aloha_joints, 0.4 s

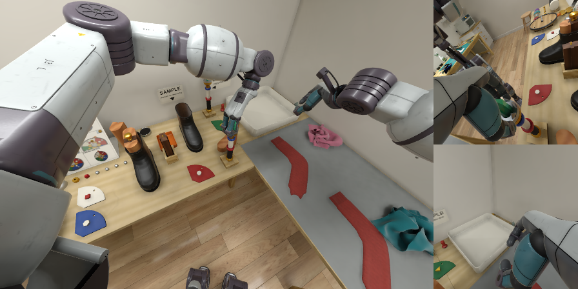R joints 86 63 -74 122 42 -65 102, 702 -210 1120, 25 43 -87, 89 -45 4, 18, tips 24 31 133, 25 85 135, 9 55 93. L joints 110 20 -108 86 121 -101 -138, 614 39 1042, 1 -1 -100, 94 -34 1, 45, tips 22 -25 153, 34 -91 155, 9 -90 154. Torso joints 534. Base. Camera 146 15 1505, 61 12 -78, 20 -98 0
[1.922, 0.357, -1.887, 1.495, 2.119, -1.764, -2.402, 0.38, 0.022, -0.025, 0.153, 0.034, -0.091, 0.155, 0.009, -0.090, 0.154, 1.496, 1.102, -1.297, 2.132, 0.740, -1.143, 1.773, 0.16, 0.024, 0.031, 0.133, 0.025, 0.085, 0.135, 0.009, 0.055, 0.093, 0.534, 0.000, 0.000, 0.000]

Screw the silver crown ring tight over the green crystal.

[1.922, 0.356, -1.886, 1.495, 2.119, -1.765, -2.399, 0.25, 0.023, -0.041, 0.150, 0.033, -0.084, 0.154, 0.009, -0.082, 0.152, 1.497, 1.102, -1.297, 2.131, 0.740, -1.142, 1.772, 0.16, 0.024, 0.031, 0.133, 0.025, 0.085, 0.135, 0.009, 0.054, 0.092, 0.534, 0.000, 0.000, 0.000]
